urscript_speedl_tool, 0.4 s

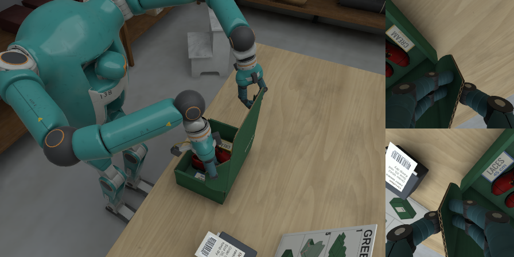R 48 669 421, 26 95 -16, -16 21 96, 0, tips 0 -7 144, 12 6 145, -12 9 146. L 200 666 698, 27 95 -14, 90 -20 39, 0, tips 0 9 145, 12 -3 144, -12 -9 147. Base. Camera 1674, -1 75 66, 100 1 0

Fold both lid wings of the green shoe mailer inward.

speedl(in_tool([-0.006, 0.056, -0.016, -0.05, 0.12, 1.31]), a=5) # right
rq_move(255) # right
set_thumb([0.000, 0.000, 0.000]) # right
set_index([0.000, 0.000, 0.000]) # right
set_middle([0.000, 0.000, 0.000]) # right
speedl(in_tool([-0.005, -0.054, -0.015, 0.09, 0.14, -1.27]), a=5) # left
rq_move(255) # left
set_thumb([0.000, 0.000, 0.000]) # left
set_index([0.000, 0.000, 0.000]) # left
set_middle([0.000, 0.000, 0.000]) # left
set_base([0.000, 0.000, 0.000])
